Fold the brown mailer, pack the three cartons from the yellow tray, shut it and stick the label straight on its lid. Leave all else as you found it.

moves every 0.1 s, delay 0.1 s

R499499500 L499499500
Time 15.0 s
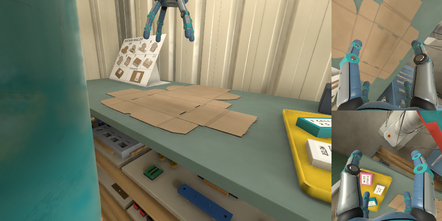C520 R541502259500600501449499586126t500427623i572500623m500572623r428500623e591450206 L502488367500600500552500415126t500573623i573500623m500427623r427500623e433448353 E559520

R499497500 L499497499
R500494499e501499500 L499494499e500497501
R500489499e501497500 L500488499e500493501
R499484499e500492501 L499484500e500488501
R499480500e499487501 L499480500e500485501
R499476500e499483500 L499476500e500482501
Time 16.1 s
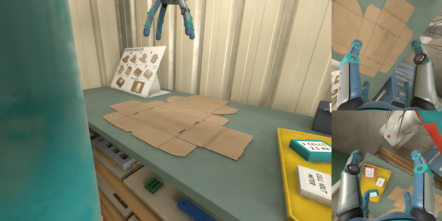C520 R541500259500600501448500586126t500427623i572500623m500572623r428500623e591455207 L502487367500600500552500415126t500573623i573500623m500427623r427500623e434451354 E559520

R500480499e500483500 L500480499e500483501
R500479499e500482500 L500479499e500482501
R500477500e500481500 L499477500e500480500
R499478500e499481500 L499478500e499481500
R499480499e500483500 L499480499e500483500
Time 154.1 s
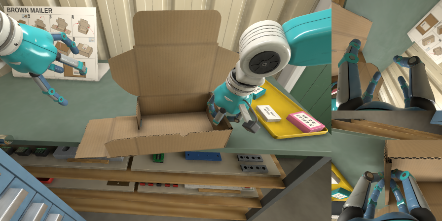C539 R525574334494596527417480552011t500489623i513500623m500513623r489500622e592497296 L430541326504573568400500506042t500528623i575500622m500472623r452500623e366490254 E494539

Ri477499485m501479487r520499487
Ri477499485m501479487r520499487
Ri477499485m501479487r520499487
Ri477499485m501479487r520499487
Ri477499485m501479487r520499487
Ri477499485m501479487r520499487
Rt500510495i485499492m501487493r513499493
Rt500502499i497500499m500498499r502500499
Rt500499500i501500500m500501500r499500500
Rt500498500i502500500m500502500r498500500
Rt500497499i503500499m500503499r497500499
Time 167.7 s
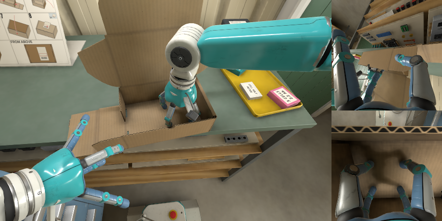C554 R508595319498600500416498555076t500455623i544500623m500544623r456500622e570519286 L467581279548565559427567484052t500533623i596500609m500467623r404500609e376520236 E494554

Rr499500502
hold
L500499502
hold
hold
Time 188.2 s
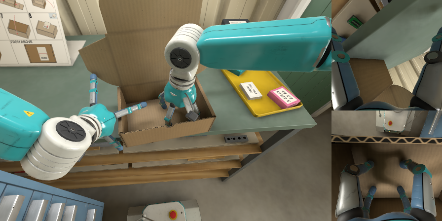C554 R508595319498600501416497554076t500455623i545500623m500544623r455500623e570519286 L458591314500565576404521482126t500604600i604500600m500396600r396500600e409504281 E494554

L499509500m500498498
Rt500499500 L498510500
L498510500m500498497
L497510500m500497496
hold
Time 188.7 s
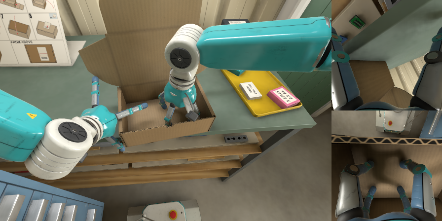C553 R508595320497600501416497554076t500456623i545500623m500544623r455500623e570520287 L459592314502566575404523482126t500605599i604500600m500395600r396500600e408505281 E494554

Lm500498497r499500498
hold
hold
L496510500m500498497
L496511500
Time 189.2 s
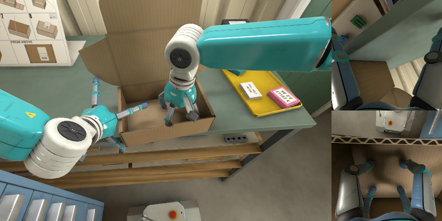C553 R508595320497600501416497554076t500456623i545500623m500544623r455500623e570520287 L459592314503566575405524482126t500605599i604500600m500395599r398500602e408504281 E494554

Rt500498500 L496512500
hold
hold
R501495499t500504500i496500500m500496500r504500500 L494490495e501495504
R501486500t500512500i488500500m500488500r512500500 L491468490m500498496e493482508
R501477501t500512500i488500500m500488500r512500500 L489452488502500504500m500498496e485471509
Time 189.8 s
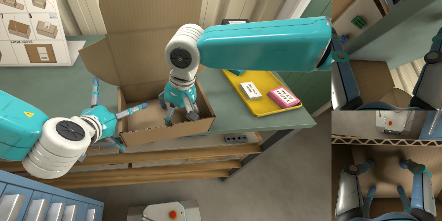C554 R508593319497600500416498554073t500457623i543500623m500543623r457500623e572519287 L458589312502567574404523482126t500605599i604500600m500396600r398500602e406500282 E494554

R500474498t500511500i489500500m500489500r512500500 L484449484500500503500m500498498e479466507
R501474496t500506499i491500498m500490498r510500498 L475454485497501503500m500499498e473462503
R500475498t500502500i497500500m500497500r503500500 L466460489495502503500e467457498
R500476498t500504499i494500498m500494498r506500498 L460464491493502503500m500499498e464453492
R500476497t500509497i487500496m500488496r513500496 L459465491493502503500e464450487
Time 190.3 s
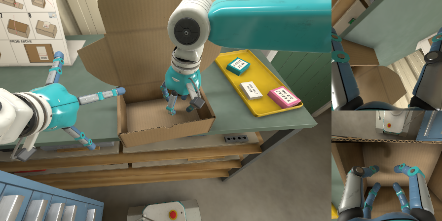C554 R508581318496600500416497554046t500469623i529500623m500529623r471500623e576515289 L445565306500571571403517483126t500605599i604500600m500397601r398500602e390478282 E494554

R502475496t500501500i498500500m500498500r502500500 L459463494492502503500
R504477496501501500500i505500502m500505502r495500502 L461464501492502503500
R508480494503501500500t500495502 L464464511492502503500e469450469
R513484493506500500500 L467464519492502504500e476454469
R517491492508501501500 L469463524492502503500e482459469
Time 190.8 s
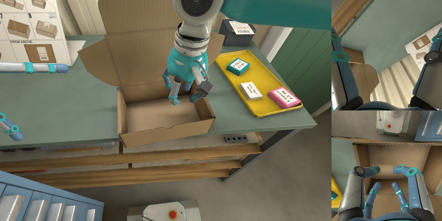C554 R511569316496600503416495555044t500471623i529500623m500528623r471500623e582512291 L424547307499580560402510485126t500605599i604500600m500398602r398500602e373450268 E494554

R521498491509501501500e526500493 L470463527492502503500e487465472
R522504491510501501500e526501491 L470463528491502503500e490474475
R521507492510501501500 L470464527491503503500e494478480
R521509493509501501500 L470464527492503503500e498481485
R519507493509501501500 L473466525493502503500e500486491
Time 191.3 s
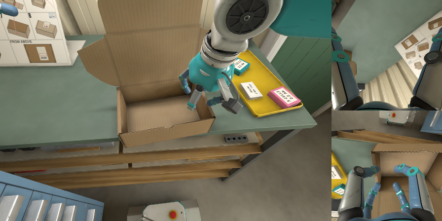C554 R523571312495597522418483554046t500470623i530500623m500529623r470500623e596513285 L406526323497589546401502489126t500605599i604500600m500398602r398500602e369436256 E494554

R512504495 L483478515495501502500
R504500498502500500500 L494491504
hold
L500500499
hold
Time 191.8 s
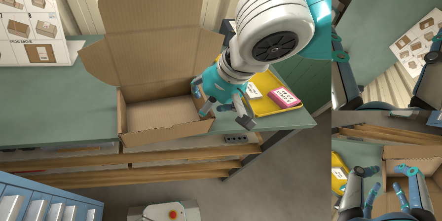C554 R526572311495596527418480554046t500470623i530500623m500529623r470500623e599514283 L402520327496591542400500490126t500605599i604500600m500398602r398500602e369434255 E494554

hold
R500499499 L500499498
L501500497
L501499498
hold
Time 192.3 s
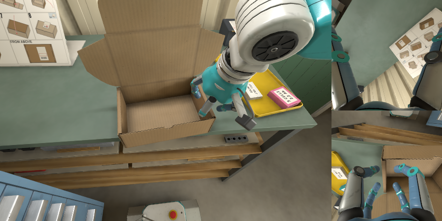C554 R526572311495596527418481554046t500470623i530500623m500529623r470500623e599514283 L402521326496591542400500490126t500605599i604500600m500398602r398500602e369434255 E494554

hold
R501505507
R502511515
R502515517
R501516514
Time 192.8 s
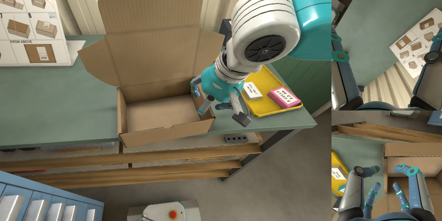C554 R526577317495596527418481554046t500470623i530500623m500529623r470500623e598514283 L402521326496591542400500490126t500605599i604500600m500398602r398500602e369434255 E494554

R501519509
R500519506
R500512502
L500499499
hold
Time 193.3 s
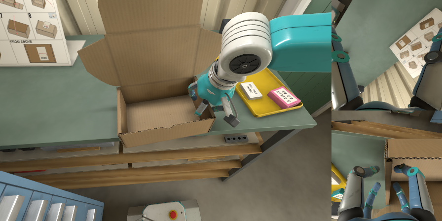C554 R526584320495596527418481554046t500470623i530500623m500529623r470500623e596516282 L402521326496591542400500490126t500605599i604500600m500398602r398500602e369434255 E494554

hold
Rt500505500i495500500m500495500r505500500
hold
Rt500505500i495500500m500495500r505500500
Rt500505500i495500500m500495500r505500500
Rt500505500i495500500m500495500r505500500
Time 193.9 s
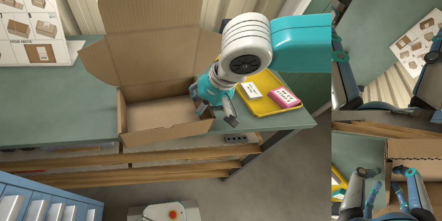C554 R526584320495596527418481554033t500477623i524500623m500523623r476500623e596516282 L402521326496591542400500490126t500605599i604500600m500398602r398500602e369434255 E494554

Rt500505500i495500500m500495500r505500500
Rt500505500i495500500m500495500r505500500
Rt500505500i495500500m500495500r505500500
Rt500505500i495500500m500495500r506500500
Rt500505500i494500500m500494500r506500500
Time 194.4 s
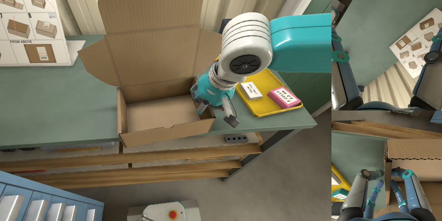C554 R526584320495596527418481554020t500484623i518500623m500517623r483500623e596516282 L402521326496591542400500490126t500605599i604500600m500398602r398500602e369434255 E494554

Rt500505500i494500500m500494500r506500500
Rt500500499i499500500m500499500r506500500
Rt500503498i494500497m500494497r505500497
Rt500509495i486500492m500485492r513500492
Rt500515493i478500487m500478487r520500487
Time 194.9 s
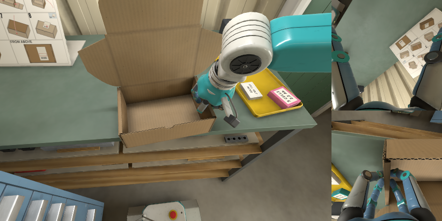C554 R526584320495596527418481554014t500487622i514500623m500514623r487500623e596516282 L402521326496591542400500490126t500605599i604500600m500398602r398500602e369434255 E494554

R500499499t500515492i477500486m500477486r522500486
hold
Ri479500487
hold
hold
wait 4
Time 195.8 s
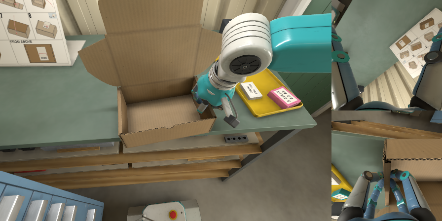C554 R526584320495596527418481554011t500488622i513500622m500513623r488500622e596517282 L402521326496591542400500490126t500605599i604500600m500398602r398500602e369434255 E494554

R500498500
R500497502
R500497512500503500500
R500498522500505500500
R500498528501506500500
R500499527501507500500
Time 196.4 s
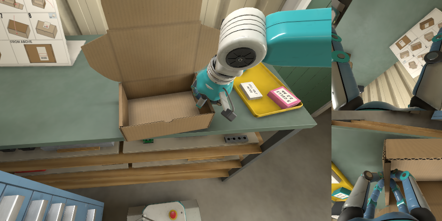C554 R527584326496596527420481557011t500488622i513500622m500513623r488500622e593515285 L402521326496591542400500490126t500605599i604500600m500398602r397500602e369434255 E494554

R500500516
hold
R500499500
R500499499
hold
hold
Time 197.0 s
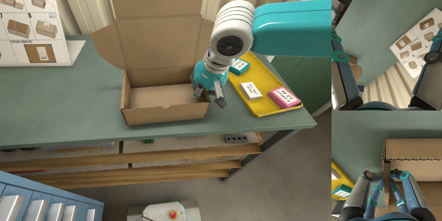C554 R527584332497596528424480561011t500488622i513500622m500513623r488500622e591515286 L402521326496591542400500490126t500605599i604500600m500398602r397500602e369434255 E494554

Rt500511494i484500491m500483490r516500491
Rt500504498i494500497m500494497r506500497
Rt500499500i501500500m500501500r499500500
Rt500498500i502500500m500502500r498500500
Rt500497500i503500500m500503500r497500500
Rt500496500i504500500m500504500r496500500
Rt500487500i513500500m500512500r486500500
Rt500479500i523500499m500522499r479500500
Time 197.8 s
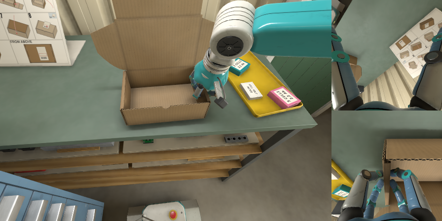C554 R527584332497596528424480561025t500481623i519500623m500519623r482500623e591515286 L402521326496591542400500490126t500605599i604500600m500397602r397500602e369434255 E494554

Rt500475500i526500500m500525500r474500500
Rt500482500i519500500m500519500
Rt500490500r488500500
Ri504500500
hold
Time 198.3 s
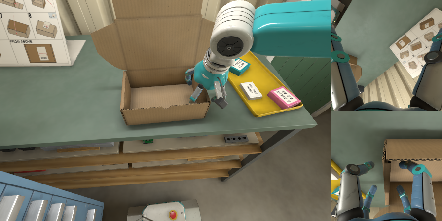C554 R527584332497596528424480561075t500456623i545500623m500544623r455500623e591515286 L402521326496591542400500490126t500605599i604500600m500397602r397500601e369434255 E494554

hold
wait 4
R502477494
R504456489
R508448487
R513450486e522479506
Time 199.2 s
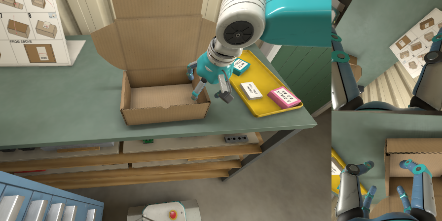C554 R528573329497596528423480561076t500456623i545500623m500544623r455500623e597511287 L402521326496591542400500490126t500605599i604500600m500397602r397500601e369434255 E494554

R522453492498502499500
R529457500497503498500
R535464510496503497500
R539469517496504496500
R540472521495504496500
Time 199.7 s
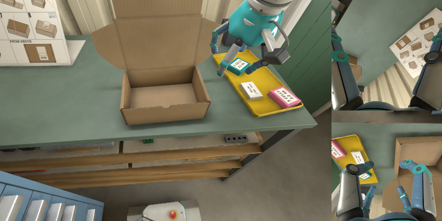C554 R544549330502597523426486566076t500456623i545500623m500544623r455500623e609497288 L402520326496591542400500490126t500605599i604500600m500397602r397500601e369434255 E494554

R540473522495504496500
R540472522496505496500
R541472522496505496500
R541473521495505496500
R538474520496504496500
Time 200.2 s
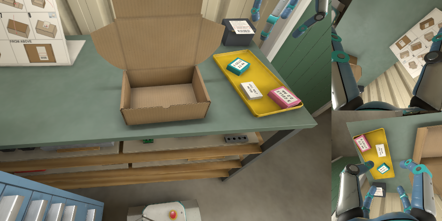C554 R564536341510598515430496572076t500456623i545500623m500544623r455500623e617485288 L402520326496591542400500490126t500605599i604500600m500397601r397500601e369434254 E494554

R523483512498502498500
R508493504499501499500
hold
hold
L500499499
